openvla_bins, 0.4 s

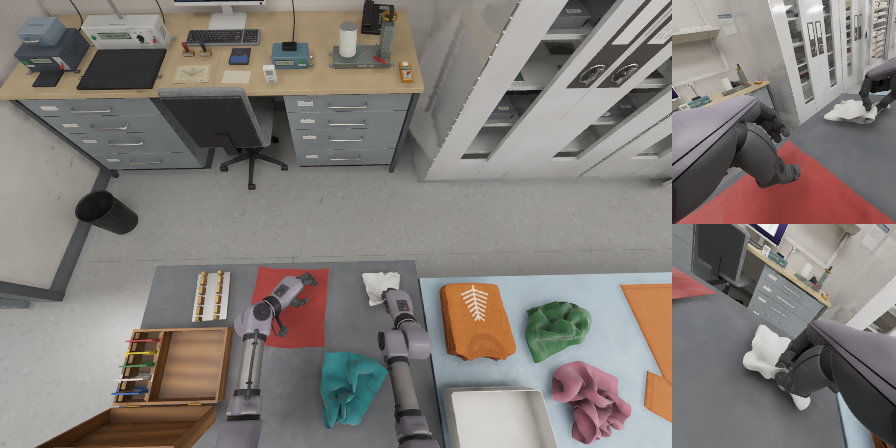R 176 271 918, -11 24 96, -2 -97 24, 0, tips 15 42 123, 21 55 125, 5 53 125, -12 43 56, -28 40 51. L -89 228 871, 47 27 84, -39 92 -8, 43, tips 15 -18 124, 23 -76 125, 5 -76 125, -11 -40 66, -27 -37 59. Base. Camera 1777, 0 -41 -91

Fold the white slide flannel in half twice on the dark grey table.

132 146 120 125 125 129 0 128 128 128 128 128 128 128 128 128 128 128 128 128 128 128 128 128 128 128 128 128 114 128 128 128 128 128 128 128 128 128 128 128 128 128 128 128 128 128 128
